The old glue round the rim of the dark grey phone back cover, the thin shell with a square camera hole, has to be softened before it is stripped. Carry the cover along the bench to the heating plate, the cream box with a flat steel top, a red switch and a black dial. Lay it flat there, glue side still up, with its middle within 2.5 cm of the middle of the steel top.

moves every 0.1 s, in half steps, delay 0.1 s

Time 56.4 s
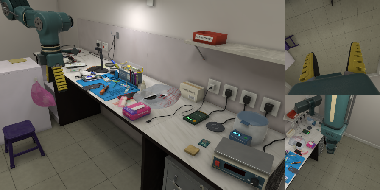C525 R420579438500600500564500423092e367513491

hold
R500498515
R498494540
R496492570
R494490590
R495490603
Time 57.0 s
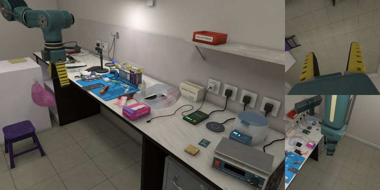C525 R419577449500600500564500423092e362515495

R494488605
R494488605
R494488605
R497488606
R496488605
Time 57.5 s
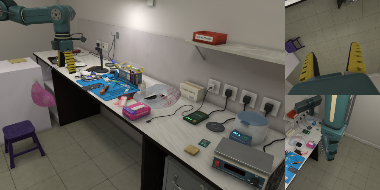C525 R418574478500600499564499423092e348515502

R494488605
R495488607
R497488606
R497486606
R495486607
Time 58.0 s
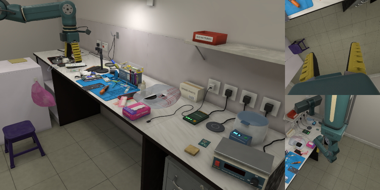C525 R417570507500600499564499423092e342515499

R495488607
R497488606503502501500
R497486606
R498486608
R495488607
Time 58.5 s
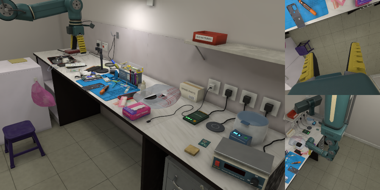C525 R415567536500600499563499423092e349515500

R495486607
R496486609
R498486608
R495486607
R495486607
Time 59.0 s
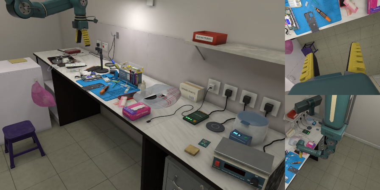C525 R414563565500600499563499423092e359514512

R495486607
R496486605
R496486605
R496488598
R495488588
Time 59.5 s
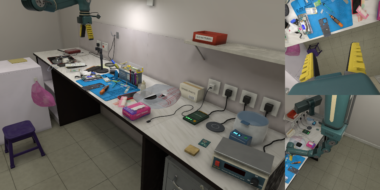C525 R413560594500600499563500423092e367506533

R497490567
R498492549
R498496529
hold
hold
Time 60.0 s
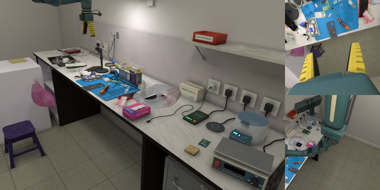C525 R412558608500600499563500423092e370498547

hold
hold
R500502500
R500508500e500512500
R500516500e500518500
R500522500e500526500
